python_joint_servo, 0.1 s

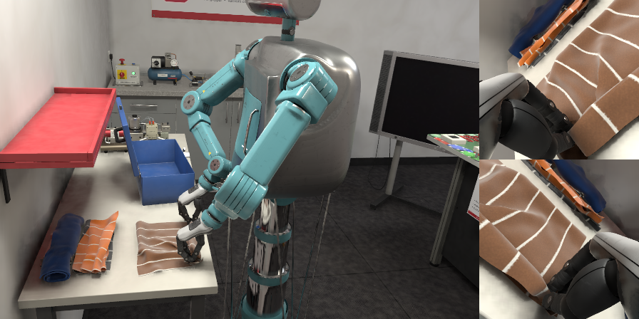R joints 49 24 -123 104 -3 -79 122, 272 -103 22, 0 0 -100, 100 -3 0, 0, tips 15 35 124, 20 47 124, 5 41 122. L joints 45 29 -115 104 -6 -73 112, 290 109 23, -1 0 -100, -100 3 1, 0, tips 14 -37 123, 22 -47 125, 6 -42 122. Torso joints 531. Base. Camera 405 1156 768, -21 -90 -37, -98 20 6
right.servo_j([0.855, 0.423, -2.155, 1.822, -0.054, -1.377, 2.130])
right.gripper.move(0.000)
right.move_thumb(0.015, 0.035, 0.124)
right.move_index(0.020, 0.047, 0.124)
right.move_middle(0.005, 0.041, 0.122)
left.servo_j([0.787, 0.512, -2.008, 1.808, -0.099, -1.269, 1.957])
left.gripper.move(0.000)
left.move_thumb(0.014, -0.037, 0.123)
left.move_index(0.022, -0.047, 0.125)
left.move_middle(0.006, -0.042, 0.122)
torso.move(0.531)
base.move(0.000, 0.000, 0.000)

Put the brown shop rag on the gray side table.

right.servo_j([0.864, 0.416, -2.169, 1.812, -0.053, -1.374, 2.144])
right.move_thumb(0.018, 0.057, 0.115)
right.move_index(0.019, 0.032, 0.117)
right.move_middle(0.005, 0.040, 0.121)
left.servo_j([0.786, 0.507, -2.005, 1.793, -0.104, -1.263, 1.957])
left.move_thumb(0.017, -0.056, 0.115)
left.move_index(0.019, -0.032, 0.117)
left.move_middle(0.005, -0.039, 0.121)
